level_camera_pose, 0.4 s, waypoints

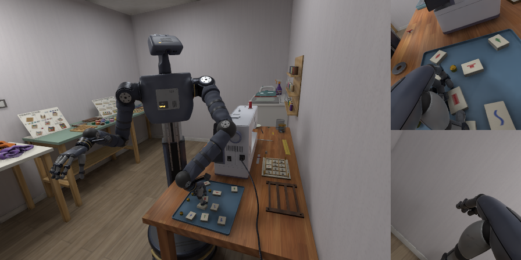R -529 376 675, -5 85 -53, -7 -53 -85, 96, tips 15 -12 123, 21 106 124, 4 106 125, -13 107 122, -28 104 102. L 7 635 810, 30 95 -6, -16 -1 -99, 30, tips 18 -16 107, 16 -79 109, 6 -44 74, -10 -40 66, -21 -39 60. Base. Camera 644, -2 30 95, 100 7 0
R368594419495585447493447415096t500500500i500500500m500500500r500500500l500500500 L502659452530595494484499401030t500500500i500500500m500500500r500500500l500500500 B500500500

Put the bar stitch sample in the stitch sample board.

R368594418 L502660452530595495484500401025t499496500i501504498
